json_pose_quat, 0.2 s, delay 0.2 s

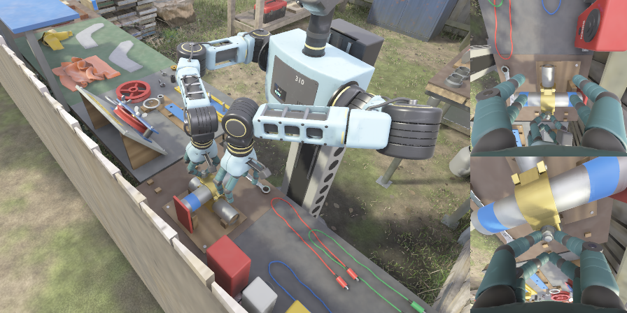R 458 9 147, -3 -21 -98, 99 -15 0, 14, tips 19 -15 130, 19 15 131, -19 7 127, -19 -6 128. L 436 174 216, 0 0 -100, 98 18 0, 70, tips 18 43 131, 19 -43 132, -19 -43 131, -19 43 132. Base. Camera 714 557 809, -40 -57 -72, -83 55 2
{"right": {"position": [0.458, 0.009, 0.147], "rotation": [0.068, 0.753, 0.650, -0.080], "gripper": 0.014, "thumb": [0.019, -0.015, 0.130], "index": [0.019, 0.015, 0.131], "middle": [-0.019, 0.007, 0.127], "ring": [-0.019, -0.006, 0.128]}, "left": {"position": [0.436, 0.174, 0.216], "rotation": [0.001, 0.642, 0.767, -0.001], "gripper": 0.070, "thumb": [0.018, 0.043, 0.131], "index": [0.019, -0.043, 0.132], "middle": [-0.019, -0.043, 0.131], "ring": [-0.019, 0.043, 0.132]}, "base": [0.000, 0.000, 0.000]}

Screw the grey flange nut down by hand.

{"right": {"position": [0.444, 0.020, 0.147], "rotation": [0.020, 0.979, 0.172, -0.103], "gripper": 0.000, "thumb": [0.019, -0.006, 0.127], "index": [0.019, -0.002, 0.124], "middle": [-0.019, 0.000, 0.125], "ring": [-0.019, 0.001, 0.125]}, "left": {"position": [0.435, 0.175, 0.216], "thumb": [0.018, 0.044, 0.131], "middle": [-0.019, -0.044, 0.131], "ring": [-0.019, 0.044, 0.131]}}
